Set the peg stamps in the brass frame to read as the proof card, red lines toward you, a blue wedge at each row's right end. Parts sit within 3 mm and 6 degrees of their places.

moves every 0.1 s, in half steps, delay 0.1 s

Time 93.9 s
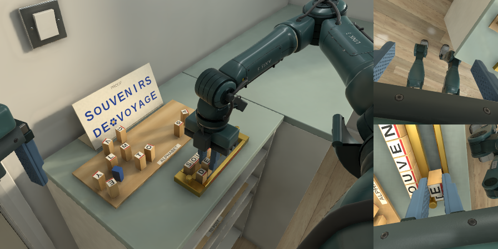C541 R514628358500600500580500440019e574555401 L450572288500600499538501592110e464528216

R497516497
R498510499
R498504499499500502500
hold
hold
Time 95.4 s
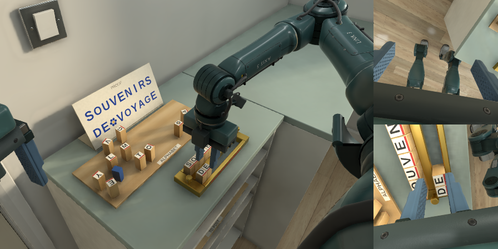C541 R513625359500600500580500440028e575554400 L450572288500600499538501592110e464528216

R458494591500498500500
R455498597498496499500
R455500597
R455500592
R463500576502498501500
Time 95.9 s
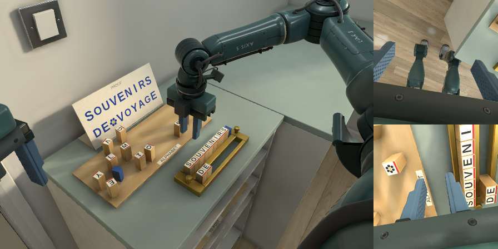C541 R502623382500600499582499442028e574554400 L450572288500600499538501592110e464528216

R475500550
R485500529e488492498
R493500512
R499500504
hold
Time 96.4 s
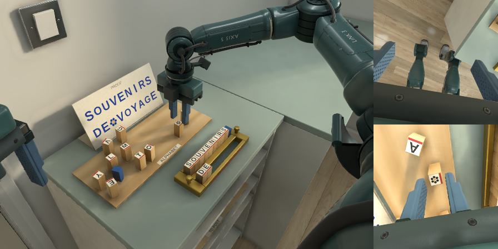C541 R495623395500600500582500443028e570553400 L450572288500600499538501592110e464528216

hold
hold
R500508500
R500518500
R500526500
R500528500
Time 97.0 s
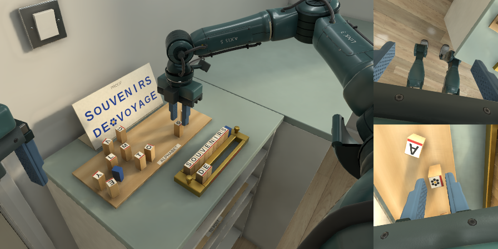C541 R496625395500600500582500443028e570554400 L450572288500600499538501592110e464528216

R500524500
R500516500
R500508500
hold
hold
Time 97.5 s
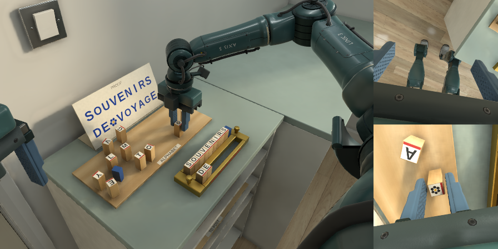C541 R496630395500600500582500443028e569555400 L450572288500600499538501592110e464528216

hold
R500500500500502500487
hold
R500500500500500500500
hold
R500486500
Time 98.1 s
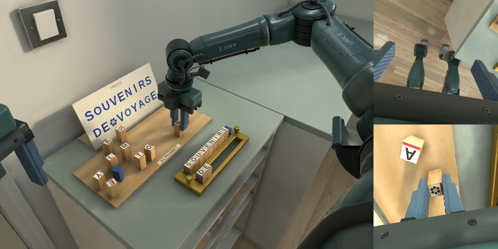C541 R496630395500600500582500442019e569555400 L450572288500600499538501592110e464528216

R500464500
R500448500
R500442500
R505448493
R511464481500502500500
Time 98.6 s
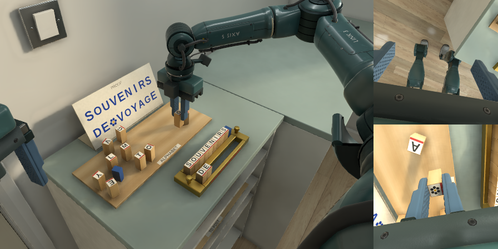C541 R496619395500600500582500442019e571553400 L450572288500600499538501592110e464528216

R526482459
R543492435
R552496419500502500500e538498501
R556498414
R555502416498502499500
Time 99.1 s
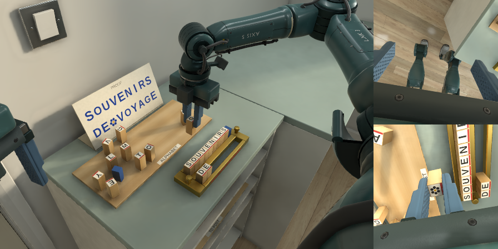C541 R505615380499600501581501441019e578552400 L450572288500600499538501592110e464528216

R552506417
R542510433
R531514452499502497500
R518514475
hold
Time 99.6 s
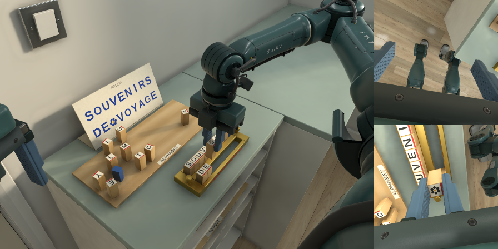C541 R517617363500600500580500440019e582554400 L450572288500600499538501592110e464528216

R501502498
hold
hold
R500508500
R500516500
R500532500
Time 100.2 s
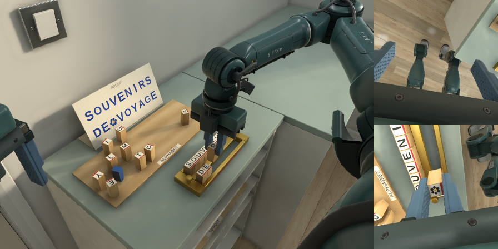C541 R517619362500600500580500440019e582554400 L450572288500600499538501592110e464528216

R500542500
R498544499
R498538499501500503500
R497530497e491498501
R498524495
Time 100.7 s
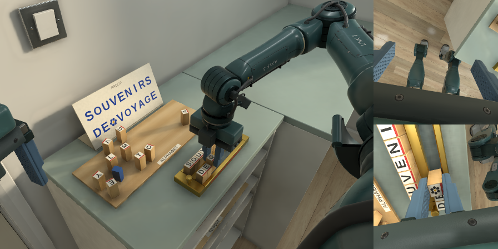C541 R517629362500600500580500440019e580556401 L450572288500600499538501592110e464528216

R497516497
R498508499
R498504499
hold
hold
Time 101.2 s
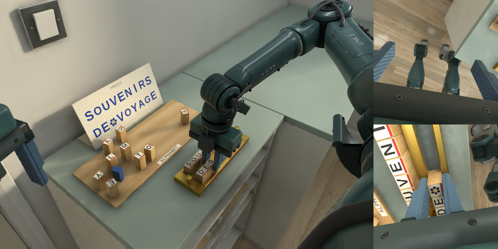C541 R517632361500600500580500440019e578556401 L450572288500600499538501592110e464528216

hold
R498500499500500500510
R498500499500500500509
hold
hold
R500486500
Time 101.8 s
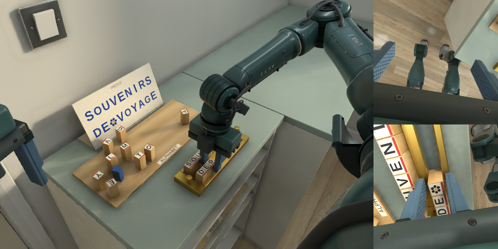C541 R516632361500600500580500440028e578556401 L450572288500600499538501592110e464528216

R500464500
R494456500500508500500
R482464502500522500500
R460478509500546500500
R436488512500576500500
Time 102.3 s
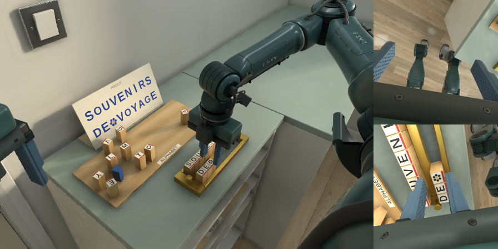C541 R515625361500600500575500434028e578554401 L450572288500600499538501592110e464528216

R422494514501594498500e432484494
R418498514501600498500e426480487
R417498516502600501500
R417498516502602501500
R417500516502600501500
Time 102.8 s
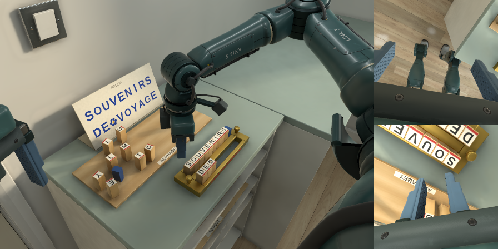C541 R495623365501600500504500400028e561551398 L450572288500600499538501592110e464528216

R418502514502600501500
R417500516502602501500e435492474
R417500516502602501500
R417498516502602501500
R418500514502600501500
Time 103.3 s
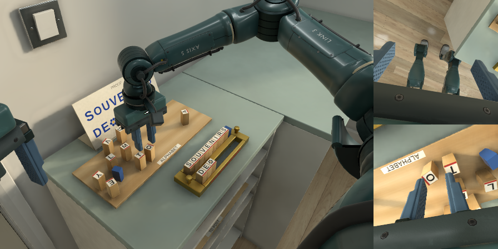C541 R473623369501600500422501437028e543549392 L450572288500600499538501592110e464528216

R420500515502598501500
R422500516501596503500
R436500512501580503500
R456498509502554501500
R474500505502532501500
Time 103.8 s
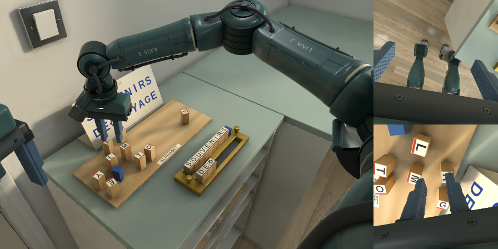C541 R453623372500600500402500518028e527552381 L450572288500600499538501592110e464528216

R489500502
hold
hold
R500508500500502500500
R501518498
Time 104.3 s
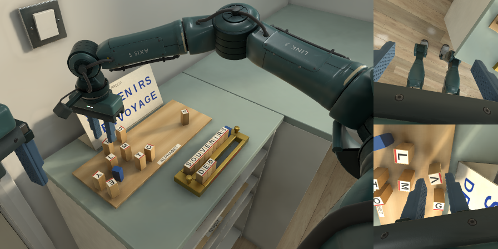C541 R449623373500600500405500532028e524553379 L450572288500600499538501592110e464528216

R501526498
R500528500
R500524500
R500518500
hold
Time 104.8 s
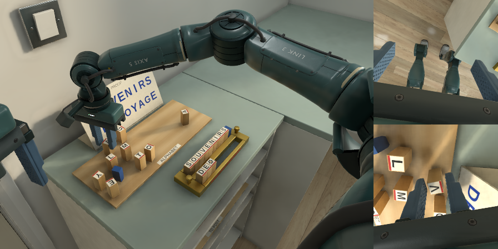C541 R449629373500600500406500533028e523556378 L450572288500600499538501592110e464528216

hold
hold
R500500500500500500487
hold
hold
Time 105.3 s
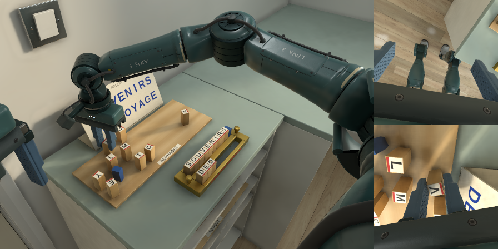C541 R449630373500600500406500533020e523556378 L450572288500600499538501592110e464528216

hold
R500488500
R500466500
R500448500500492500500
R500440500500478500500
R510448497498454499500
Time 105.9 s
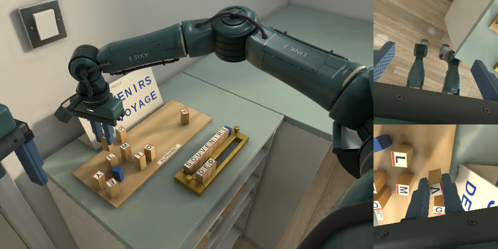C541 R449624373500600500405500531019e524553379 L450572288500600499538501592110e464528216

R523464496498424499500e522478517
R546480496500406500500e541480532
R577490494500400500500e569480549
R595496491498400499500
R602500491498398499500
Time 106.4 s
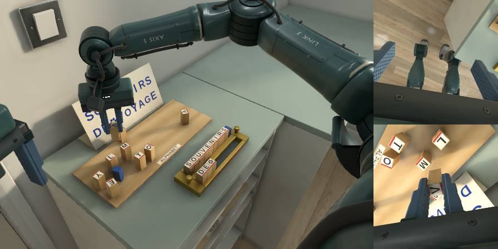C541 R459615372500600501407500464019e533548385 L450572288500600499538501592110e464528216

R600500490498398499500
R602500489498398499500
R602500489498398499500
R602502489499400497500e586506526
R602502491499400497500
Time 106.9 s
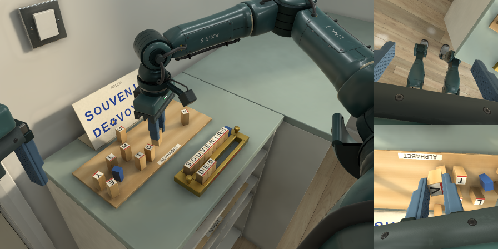C541 R486615369499600500474500403019e557549397 L450572288500600499538501592110e464528216

R600500490498400499500
R598502490498400499500
R595506491500404500500
R577510493500420500500
R553514494499446497500
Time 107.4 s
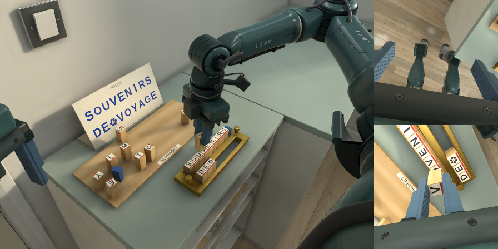C541 R512615367499600500561501421019e581554400 L450572288500600499538501592110e464528216

R531514497499468497500
hold
hold
R500500500
R500500500500500500500
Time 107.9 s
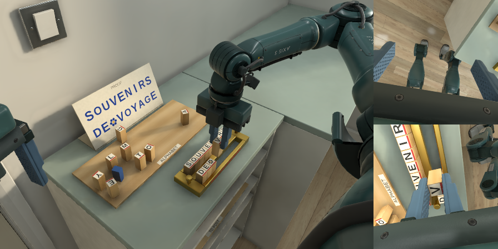C541 R520617366500600500580500440019e588557400 L450572288500600499538501592110e464528216

R500504500
R500512500
R500524500
R500538500
R500544500
R498542499e489500500
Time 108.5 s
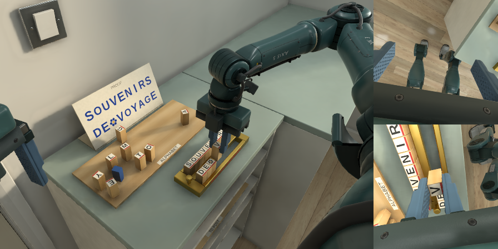C541 R520622366500600500580500440019e587558400 L450572288500600499538501592110e464528216

R496534499
R495526496
R497520497
R498512499
R498506499
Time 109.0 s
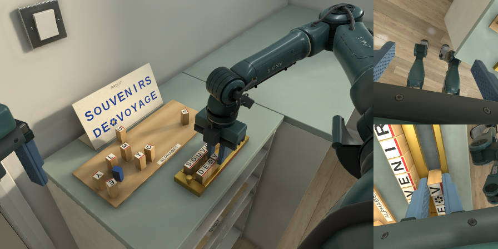C541 R520631366500600500580500440019e585558400 L450572288500600499538501592110e464528216

hold
hold
R500502500500500500510
R500502500500500500506
hold
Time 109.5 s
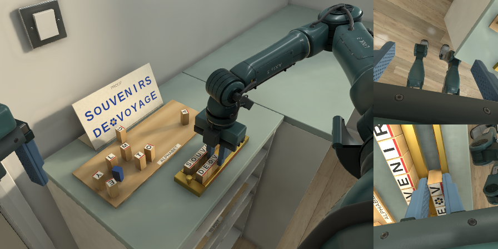C541 R520632366500600500580500440024e584558400 L450572288500600499538501592110e464528216

hold
R500496500
R500476500
R498458499500498500500
R489458502500486500500
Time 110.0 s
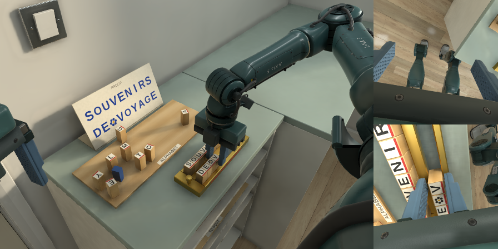C541 R520630366500600500580500440025e585558400 L450572288500600499538501592110e464528216

R475470504500470500500
R455484507500446500500
R437492509500424500500e440482501
R429498508500412500500e432482498
R428500509499412502500e436486495
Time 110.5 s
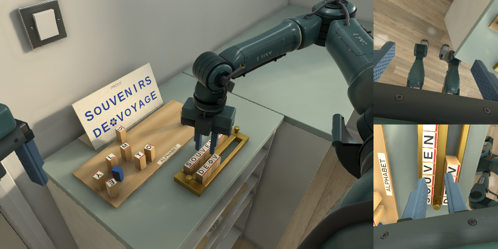C541 R511623367500600500597500474025e577555401 L450572288500600499538501592110e464528216

R428500509499412502500e437488491
R430498510500412500500
R428500509500410500500
R428500509497412501500
R433500509499416502500
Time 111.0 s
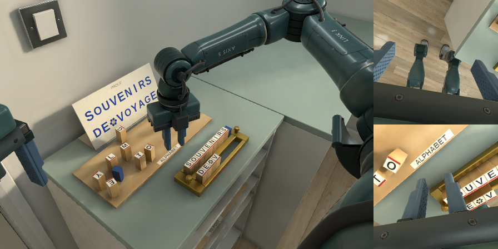C541 R491623369500600500585500552025e560552398 L450572288500600499538501592110e464528216

R437500509499420502500e447500482
R451500505500438500500e459498485
R469500503500462500500e474496488
R487500501499482502500e489500496
hold
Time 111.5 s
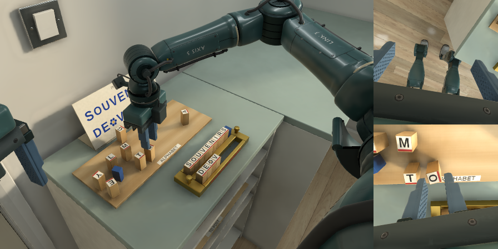C541 R477623370501600500540500592025e548552394 L450572288500600499538501592110e464528216

hold
R502502501502500501500
hold
R500498500
hold
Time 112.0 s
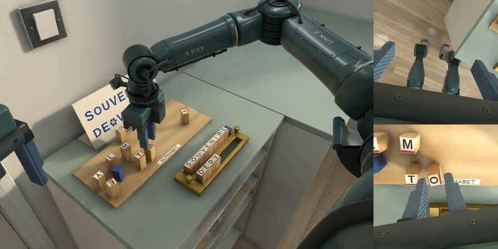C541 R477623371499600500537500593025e548552394 L450572288500600499538501592110e464528216

hold
R500508500
R501518498501502498500
R500526500
R500528500
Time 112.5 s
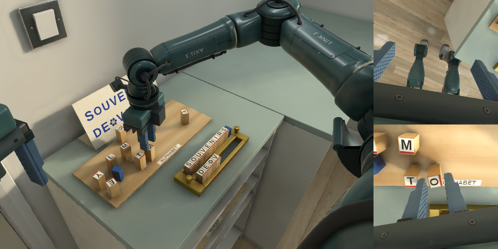C541 R477625370500600500538500592025e547553394 L450572288500600499538501592110e464528216

R500524500
R500516500
hold
R500502500
hold
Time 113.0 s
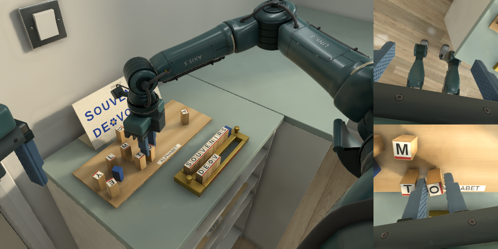C541 R477630370500600500538500592025e546555394 L450572288500600499538501592110e464528216

hold
R500500500500500500490
hold
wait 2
R500488500
R500466500498500499496
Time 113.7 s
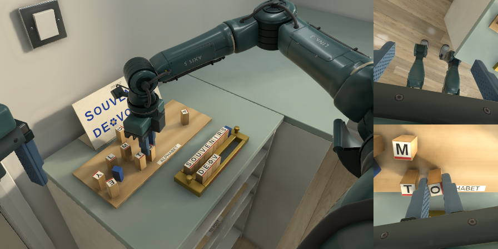C541 R477630370500600500538500592019e546555394 L450572288500600499538501592110e464528216

R500446500499506502500
R500440500499520502500
R507448498500542500500
R520466499501566498500e518478503
R545482500501582498500
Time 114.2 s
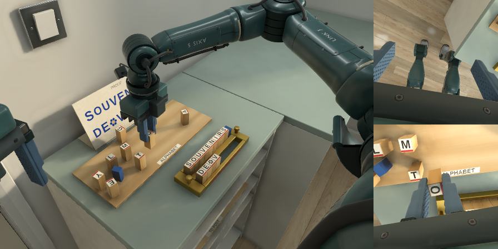C541 R478617370500600500557500582019e549551395 L450572288500600499538501592110e464528216

R573490499500588500500
R588496499500588500500
R594500499500588500500
R595500497499588497500
R595500497499588497500e588512509
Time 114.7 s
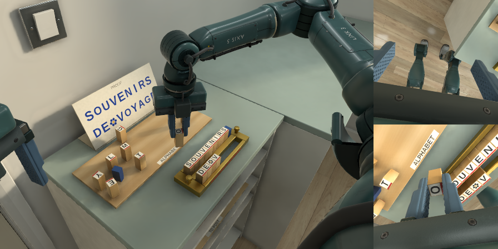C541 R498615370499600500599501516019e566550399 L450572288500600499538501592110e464528216

R594504499501588498500
R588506499500584500500
R573512498501570498500
R549514499501548498500
R528512500501528498500
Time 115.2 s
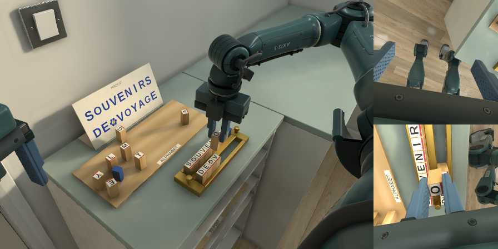C541 R521616370499600500585501447019e590556400 L450572288500600499538501592110e464528216

R511506500
hold
R500500500
hold
R500504500
R502512501
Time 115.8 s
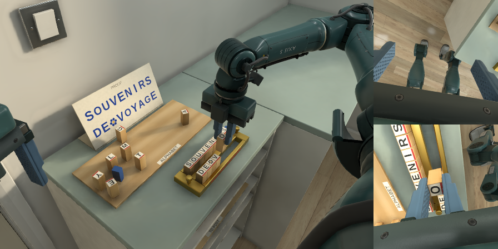C541 R523618370500600500580500440019e593558399 L450572288500600499538501592110e464528216

R502524501
R502538501
R499544502
R498542499
R497534497
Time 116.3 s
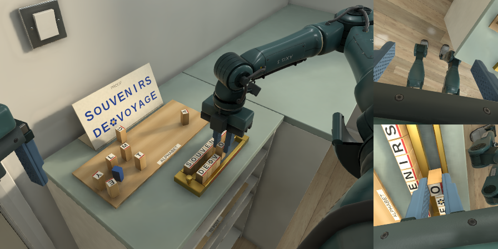C541 R523626370500600500580500440019e592559399 L450572288500600499538501592110e464528216

R495526496
R497518497
R498512499
R498508499
hold
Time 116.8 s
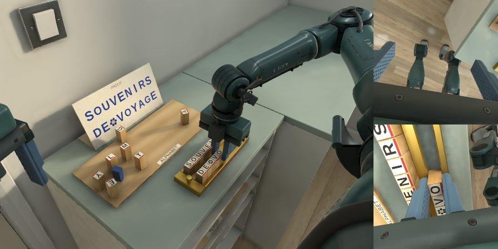C541 R523631370500600500580500440019e590559400 L450572288500600499538501592110e464528216

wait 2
R500502500500500500510
R500502500500500500509
hold
R500500500
R500488500
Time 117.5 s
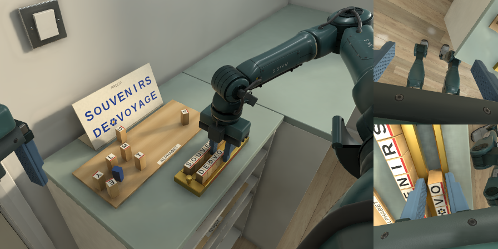C541 R522632370500600500580500440028e590559400 L450572288500600499538501592110e464528216

R500466500
R493456497498508499500
R481464493500522500500
R462478488500544500500e454478504
R441488482500570500500e428470505
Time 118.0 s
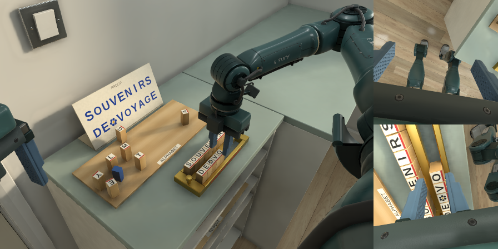C541 R521624369500600500575500434028e589558400 L450572288500600499538501592110e464528216

R427494479500588500500e412472501
R422500475503596499500e404474494
R422500475503596499500
R419498476502596501500
R419498476501596503500
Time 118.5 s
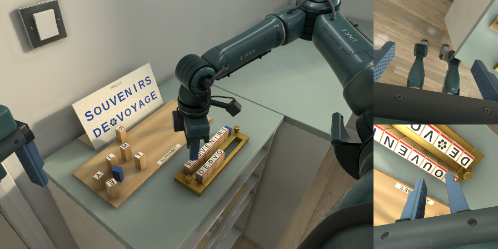C541 R502623363501600501509500400028e567551399 L450572288500600499538501592110e464529216

R422500475501596503500
R422500475500596500500
R422500475500598500500e423488467
R422500475502598501500
R422500475502596501500
